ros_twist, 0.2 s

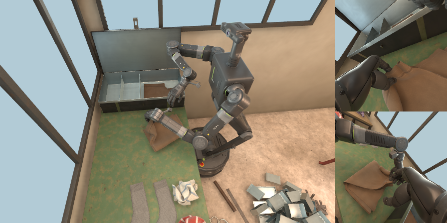R 342 28 1003, 14 11 -98, 80 57 18, 53, tips 15 13 125, 21 81 125, 4 80 125, -12 81 122, -27 83 110. L 509 79 887, 1 -3 -100, -38 92 -3, 3, tips 16 -36 124, 21 -53 126, 9 -55 127, -13 -47 122, -27 -49 109. Base. Camera 489 870 1933, -7 -64 -77, -99 11 0

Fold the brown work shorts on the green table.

right_twist: {linear: {x: 0.000, y: 0.000, z: 0.000}, angular: {x: 0.00, y: 0.00, z: 0.00}}
right_gripper: {position: 0.053}
right_thumb: {thumb_x: 0.000, thumb_y: 0.000, thumb_z: 0.000}
right_index: {index_x: 0.000, index_y: 0.000, index_z: 0.000}
right_middle: {middle_x: 0.000, middle_y: 0.000, middle_z: 0.000}
right_ring: {ring_x: 0.000, ring_y: 0.000, ring_z: 0.000}
right_little: {little_x: 0.000, little_y: 0.000, little_z: 0.000}
left_twist: {linear: {x: 0.008, y: -0.013, z: -0.007}, angular: {x: 0.00, y: 0.00, z: 0.00}}
left_gripper: {position: 0.000}
left_thumb: {thumb_x: 0.000, thumb_y: 0.000, thumb_z: 0.000}
left_index: {index_x: 0.000, index_y: 0.000, index_z: 0.000}
left_middle: {middle_x: 0.000, middle_y: 0.000, middle_z: 0.000}
left_ring: {ring_x: 0.000, ring_y: 0.000, ring_z: 0.000}
left_little: {little_x: 0.000, little_y: 0.000, little_z: 0.000}
cmd_vel: {linear: {x: 0.000, y: 0.000}, angular: {z: 0.00}}
